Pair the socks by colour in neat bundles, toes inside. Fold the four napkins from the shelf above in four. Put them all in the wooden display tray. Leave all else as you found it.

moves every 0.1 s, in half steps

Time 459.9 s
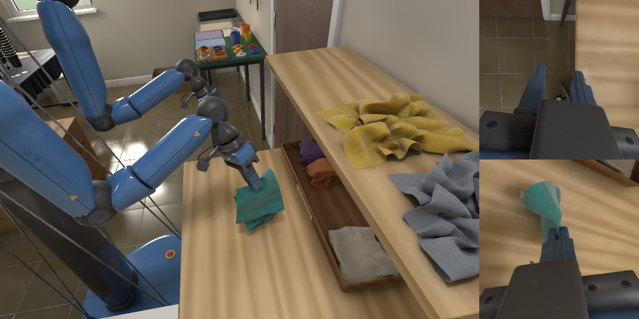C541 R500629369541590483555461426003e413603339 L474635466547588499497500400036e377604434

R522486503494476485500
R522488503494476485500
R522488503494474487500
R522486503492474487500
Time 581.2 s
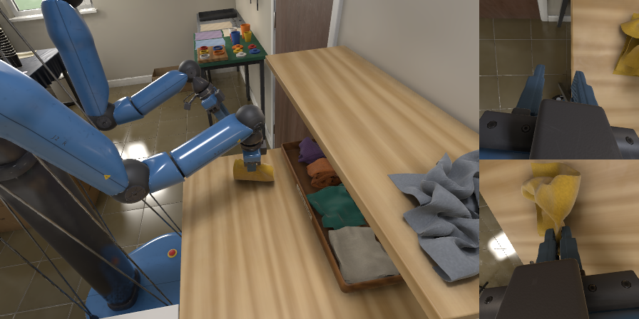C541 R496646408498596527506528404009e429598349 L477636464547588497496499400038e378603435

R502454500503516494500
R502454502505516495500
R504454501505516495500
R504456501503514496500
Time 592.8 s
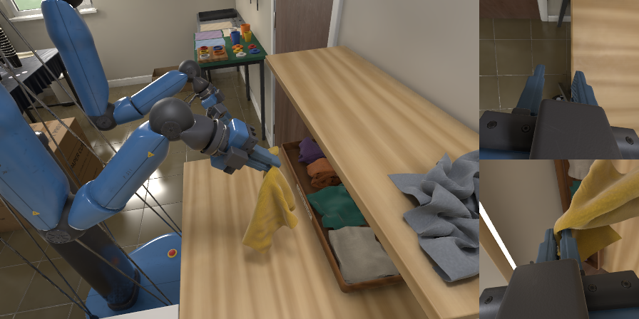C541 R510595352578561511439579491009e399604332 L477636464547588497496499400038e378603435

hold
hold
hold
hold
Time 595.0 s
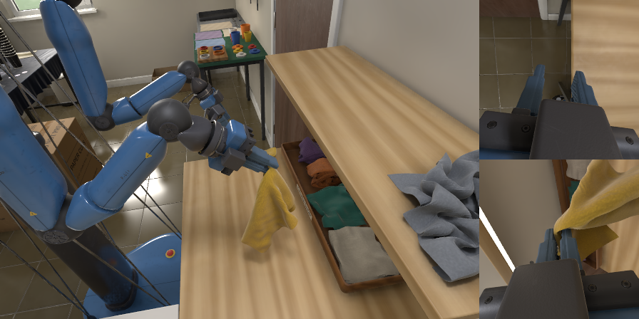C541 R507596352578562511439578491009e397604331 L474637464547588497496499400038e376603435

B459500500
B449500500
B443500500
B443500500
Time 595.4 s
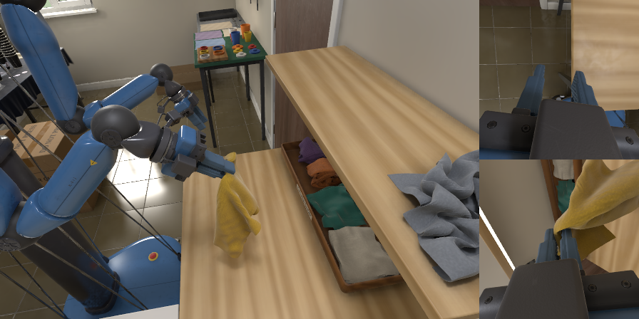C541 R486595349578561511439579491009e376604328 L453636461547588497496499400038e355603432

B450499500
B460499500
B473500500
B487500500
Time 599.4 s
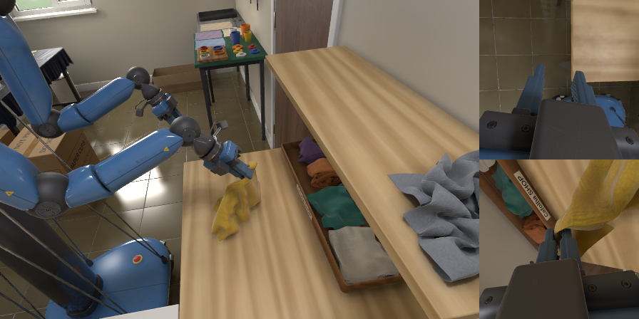C541 R496635386562578508422559524009e388597342 L434636458547588497496499400038e335603429

R539540510500500502500
R539540510500500502500
R539542510499500504500
R539540508
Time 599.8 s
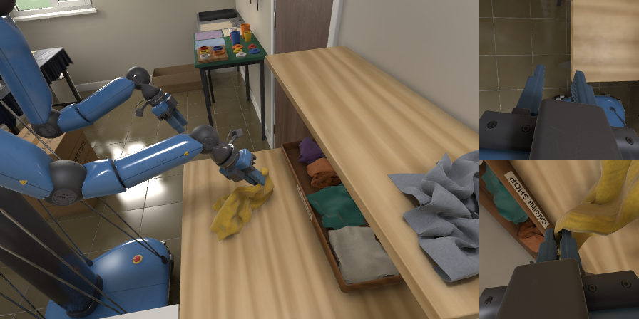C541 R505645388560580508421557523009e397593346 L434636458547588497496499400038e335603429

R535532507
R531526509
R531522509
R533522509
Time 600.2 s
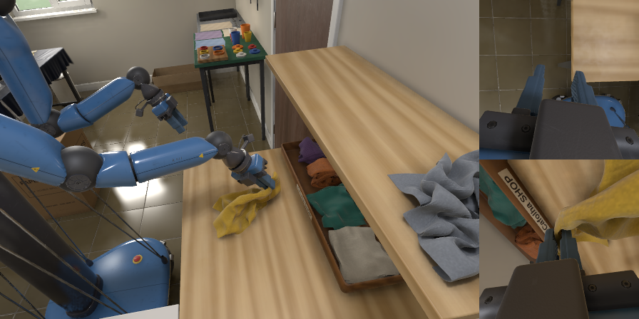C541 R512651390560580508421557523009e406587350 L434636458547588497496499400038e335603429

R533524509
R529522508
R518512505
hold
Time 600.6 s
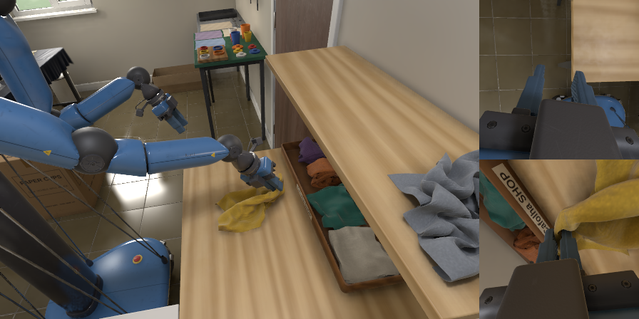C541 R518655391560580508421557523009e415579354 L434636459547588497496499400038e335603429

hold
hold
hold
hold
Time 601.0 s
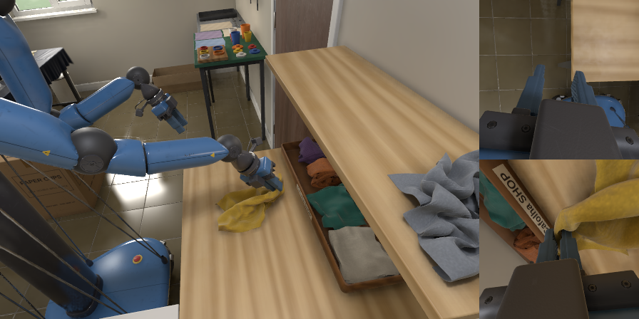C541 R517654391560580508421557523009e415579354 L434636458547588497496499400038e335603429

R502512500500500498500
R504522501501500496500
R504524501501500496500
R502522500501500496513
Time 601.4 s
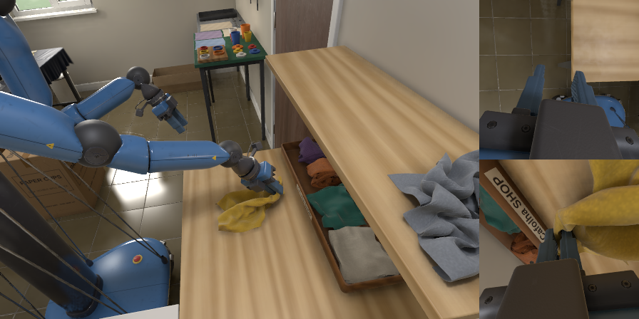C541 R518659391562578508423559524009e418575355 L434636458547588497496499400038e335603429

R500512500
R500504500
hold
hold
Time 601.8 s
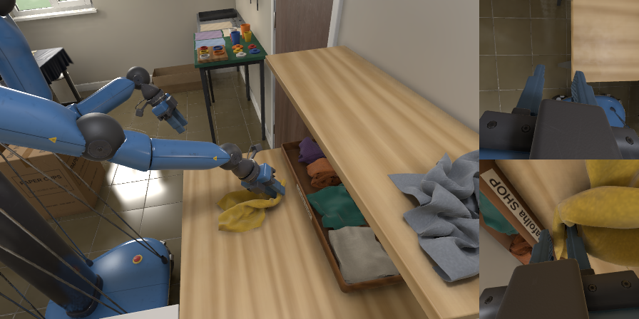C541 R518660391562578508423559524022e420572356 L434636458547588497496499400038e335603429

hold
R498500500500500500523
hold
hold
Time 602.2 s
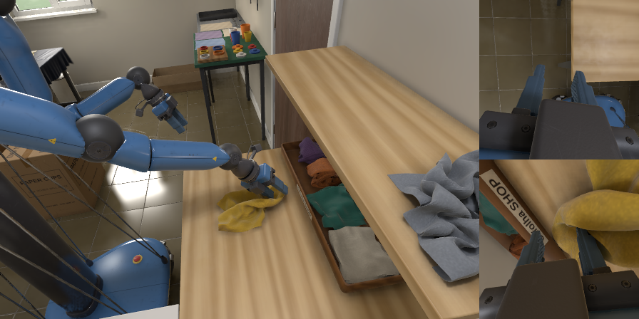C541 R518660391562578508423559524045e420573356 L434636458547588497496499400038e335603429

R500498500
R500496500
R496486497498496500500
R491476493496494501500
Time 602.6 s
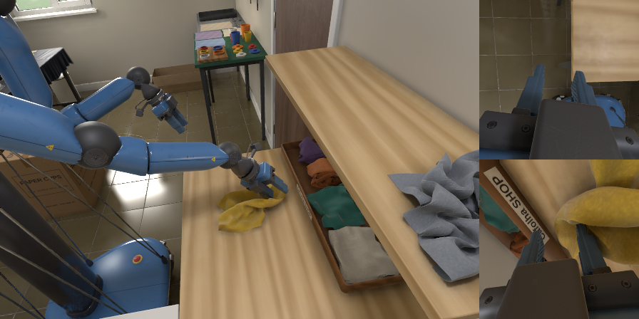C541 R517658391562578509422559522045e417576355 L434636459547588497496499400038e335603429

R487470490494494501500
R485460490494492501500
R482454487492488501500
R482450485490488501500
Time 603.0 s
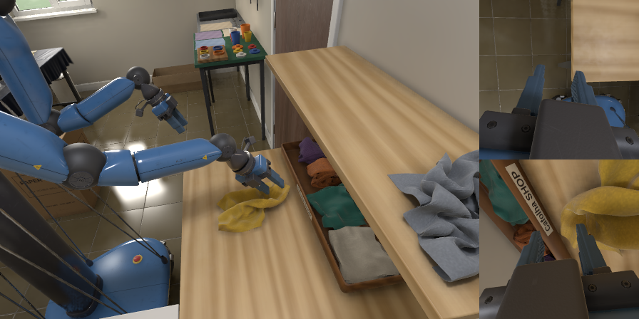C541 R514651388561579509421559514045e408585350 L434636458547588497496499400038e335603429

R482450487490488501500
R479460477488484502500
R474476460483476504500
R471486449481472503500
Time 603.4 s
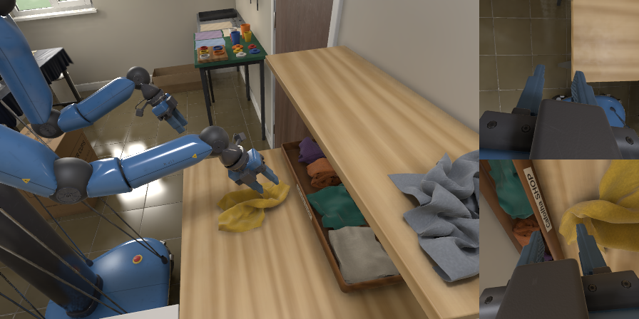C541 R508642381558581509419558493045e402591345 L434636459547588497496499400038e335603429

R469488447481472503500
R471486449481472503500
R471486449481472505500
R471488449481472505500
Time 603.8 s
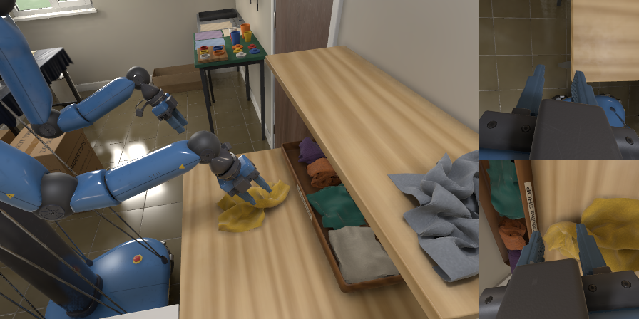C541 R501639370553584509422553468045e395595339 L434636458547588497496499400038e335603429

R471488449481472503500
R469488447481472503500
R469488447481472505500
R471486449481472505500
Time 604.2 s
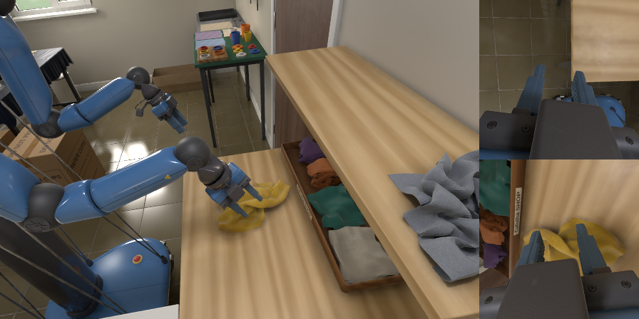C541 R495636358549587508430544444045e390598334 L434636458547588497496499400038e335603429

R471486449481472503500
R470492453481472503500
R471500461481470503500
R473504466483470506500
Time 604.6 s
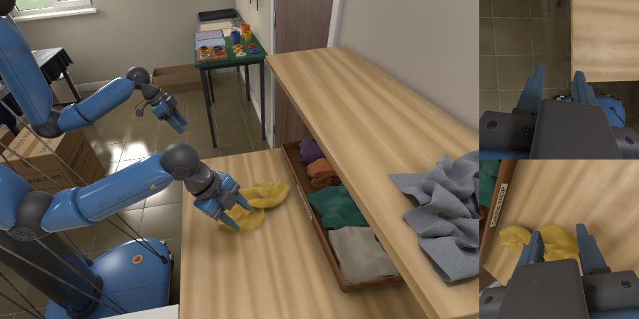C541 R488635348545589506444533424045e385600331 L434636458547588497496499400038e335603429

R473504466483470506500
R473502466483470504500
R471504465483470506497
R471504465483470506500
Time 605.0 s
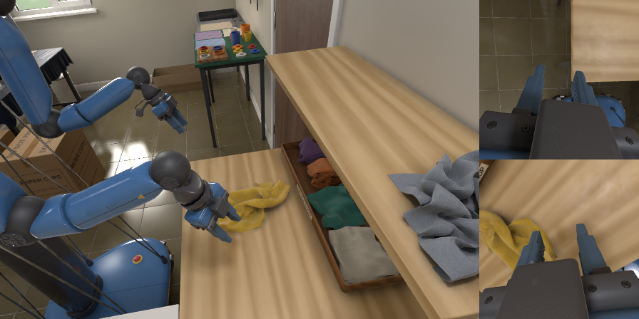C541 R482636341540592505463521410045e382601329 L434636458547588497496499400038e335603429

R473504466483470504500
R473504466483470504500
R473502466483470506500
R471504463481470505500
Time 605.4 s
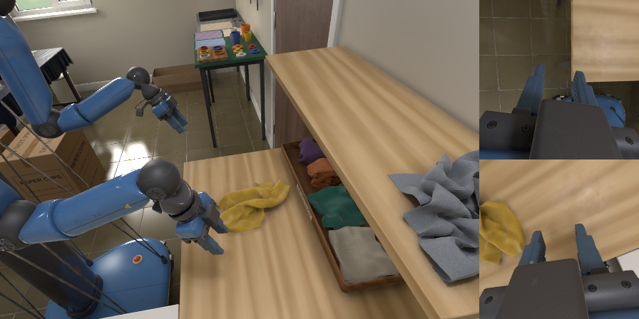C541 R476636333536593501485507401042e378602327 L434636458547588497496499400038e335603429

R473504464483472504500
R481502475490480503500
hold
R498500500498498502500
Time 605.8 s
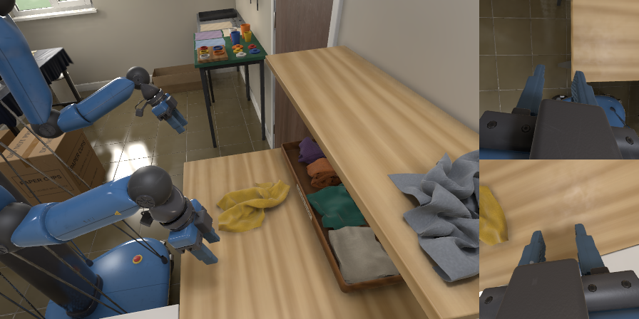C541 R472637329534594500497501400042e375603326 L434636458547588497496499400038e335603429

hold
hold
R500504514500498502500 L511504477499498504500
R499514534499496506500 L528510445501496510500
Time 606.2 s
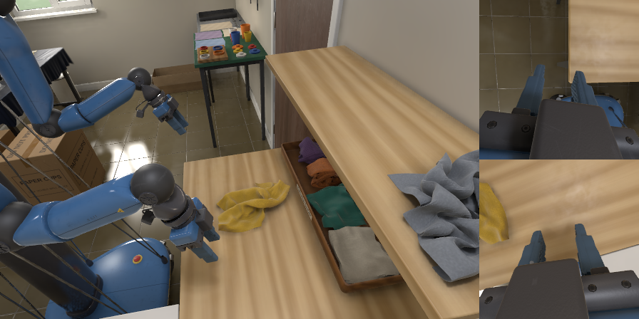C541 R472638331533594499498500400042e375602327 L436637455545589498497499400038e336604429

R497520546499494508500 L539514427500494512500
R497520548501492508500 L541516425498492512500
R497518548501492510500 L541516425498494512500
R497518548501492510500 L539514425498494514503
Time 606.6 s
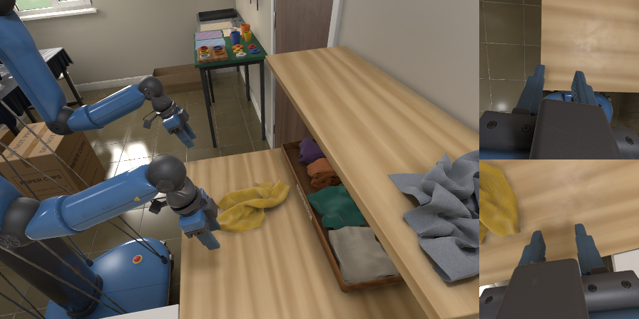C541 R472642342526597500504499400042e378602329 L445640438536593500502499400038e344604433

R497520548501492508500 L539514425498494514500
R495520546501494508500 L539514425500494512500
R497518546499494508500 L539514427500494512500
R497518546499492510500 L539514427498494514500
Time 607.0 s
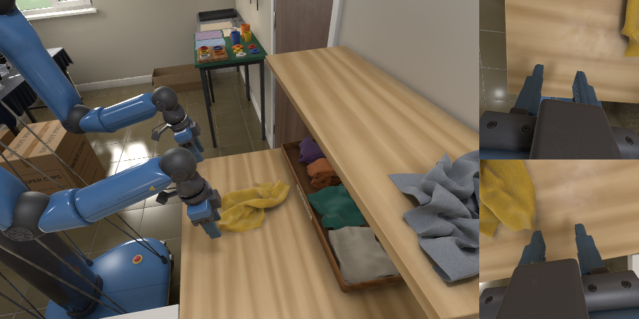C541 R471647352519598501509499400042e382601332 L454644421526596502507500400041e358603431

R497518548501492510500 L539514427498494514500
R497518546501492508500 L539514425498494512500
R497512532501494506500 L539514425498494512500
R498504514 L537512427498494512500
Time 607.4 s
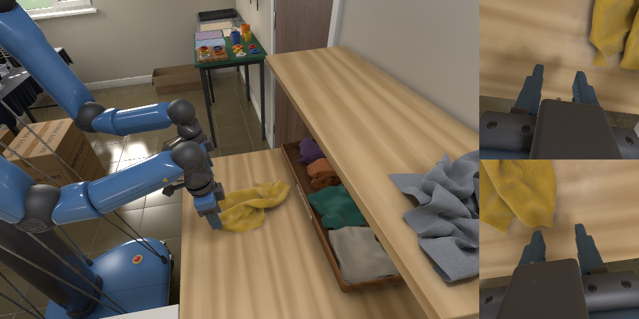C541 R470650361514599502514500401042e386599335 L462647405516599502513500401041e374599425

R498500502500500500500 L526506447499496508500
L509502479
L500500498
hold
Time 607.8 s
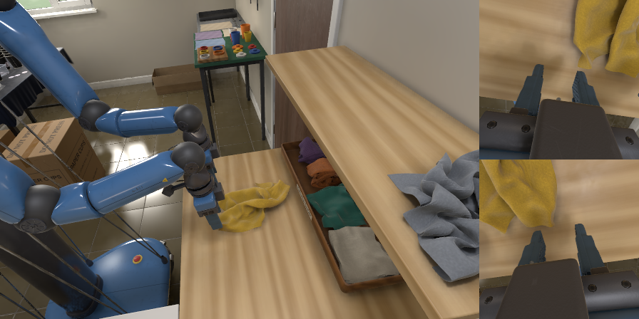C541 R470650360514599502514500401042e386599335 L465648400514599502514500401041e380596422

hold
hold
R505518505499508504497 L501502504500490500500
R510536512499516508500 L501506508500480500497
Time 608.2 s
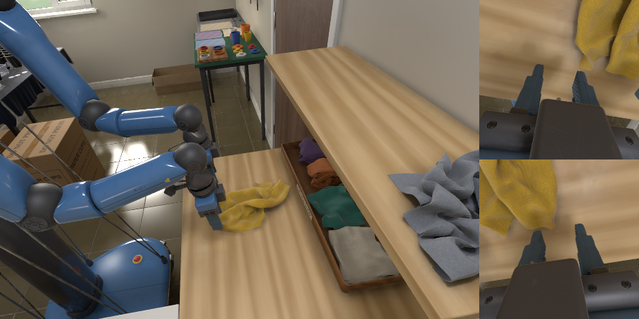C541 R471653361512599501510500400042e387599335 L465648401514599503519500402041e380596422

R512540518499518508500 L503508510500478500500
R510538518501516508500 L503508510500478500500
R505534509501510504500 L503506510500478500500
R502528502 L501504510500478500500
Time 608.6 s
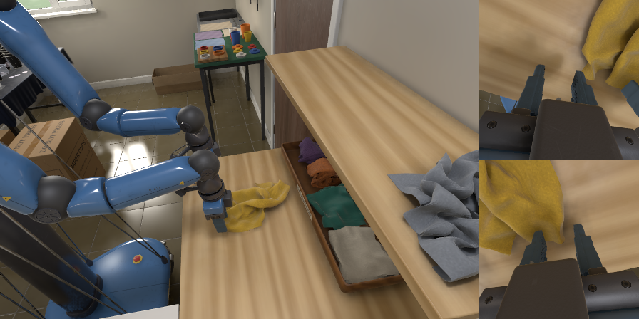C541 R473661364507600500500500400039e393596338 L465650403513599505536500407038e381596422

R498526500500500500500 L499502506
R500524500 L500500502500496500500
R500520500 L500500500
R500512500
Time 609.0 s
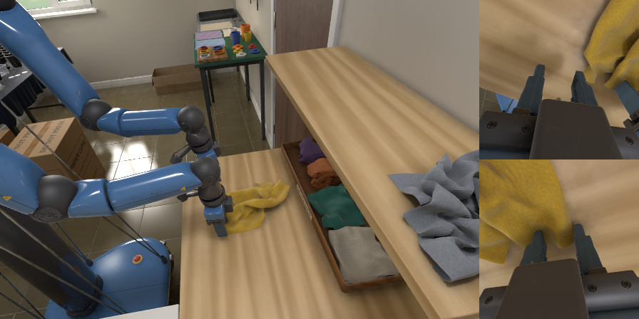C541 R473666364507600500500500400039e394596338 L465650404513599505539500408038e381595422

R500508500
R500508500500500500490
R500506500
R500502502500500500490
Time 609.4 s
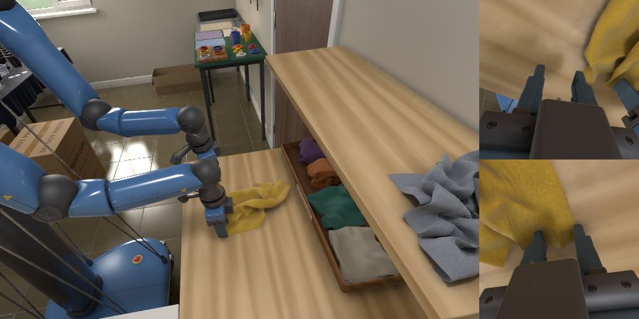C541 R473667364507600500500500400039e394596338 L465650403513599505539500408038e381595422

hold
R500502502
R499502504
hold
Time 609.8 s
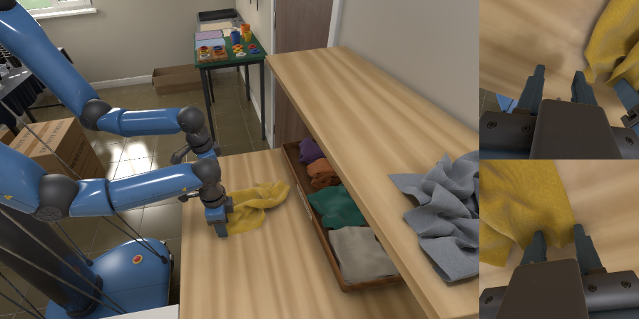C541 R473667365507600500500500400035e394596338 L465650403513599505539500408038e381595422

R500502502
R500502502500500500490
R500502502500500500490
R500502500500500500490
R498502500500500500490
R498502500500500500490
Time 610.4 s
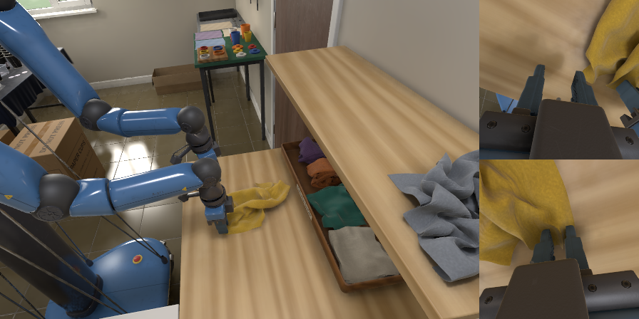C541 R473667365507600501500501400019e394596339 L465650404513599505539500408038e381595422

hold
hold
hold
hold
R500502500500500500495
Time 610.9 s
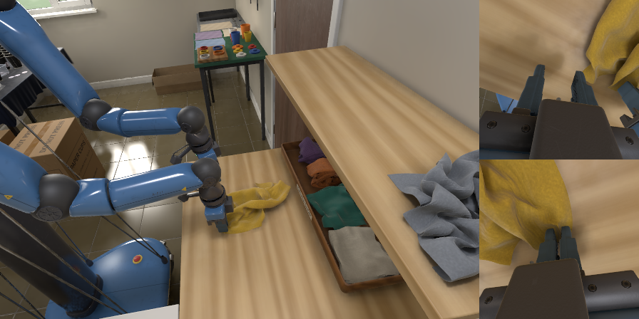C541 R473667365507600501500501400008e394596339 L465650404513599505539500408038e381595422

hold
hold
hold
hold
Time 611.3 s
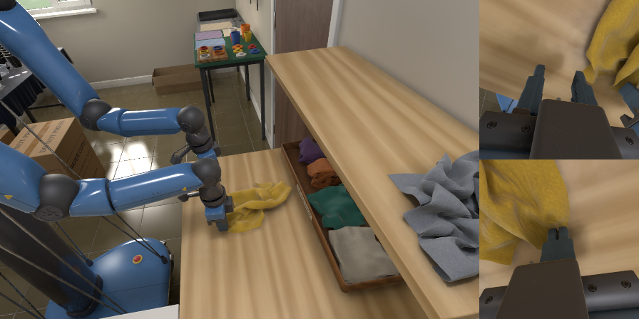C541 R473667365507600501500501400002e394596339 L465650404513599505539500408038e381595422

hold
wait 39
R497488490
R497472481
R497464479
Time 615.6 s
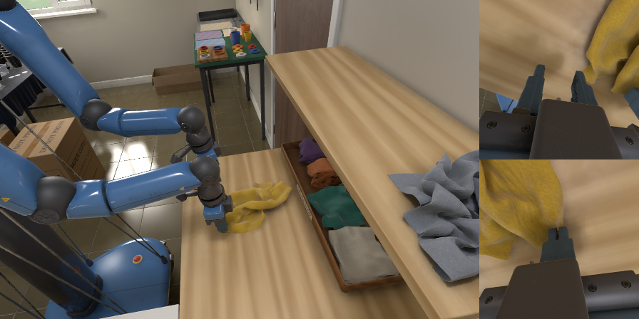C541 R473664363507600501500501400002e393596338 L465650404513599505539500408038e381595422

R497466477 L498500498
R498478471 L500502484500496502500
R501490466 L503506468497494504500
R501496464 L503508462497492504500
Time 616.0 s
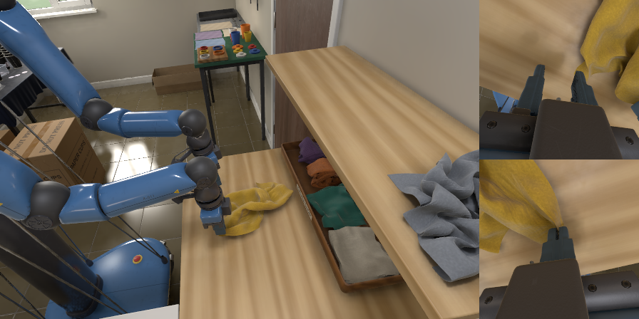C541 R472659356507600501500501400002e391597335 L466651399511599505542500409038e383594421

R501496464 L503510462499492504500
R499496464 L503508462497492504500
R499494464498500500500 L503508462497492504500
R499494464 L503508462497492504500
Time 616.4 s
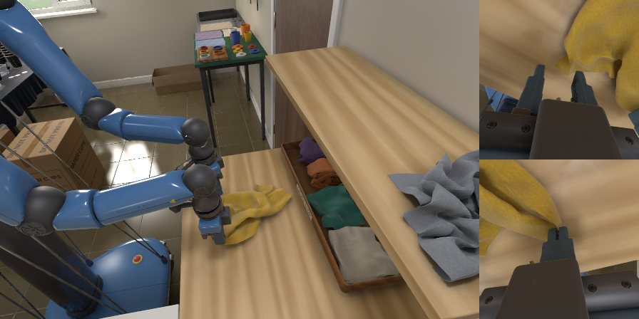C541 R472658348507600500500500400002e390598332 L467654390507600504548500412038e387592417

R499496465 L503508464497494504500
R499498480 L501504478498496502500
hold
L498500500500500500500
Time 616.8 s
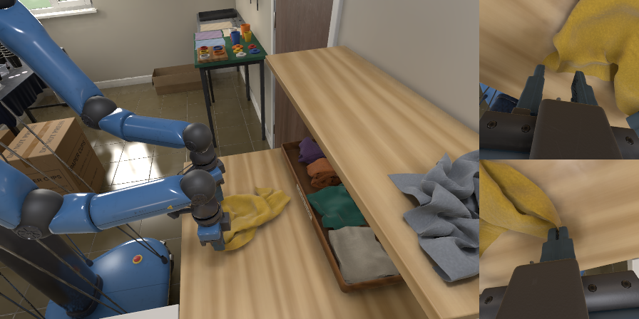C541 R472658344507600500500500400002e389599331 L467654386506600503550500413038e390590414

hold
hold
hold
L502516498500502500500
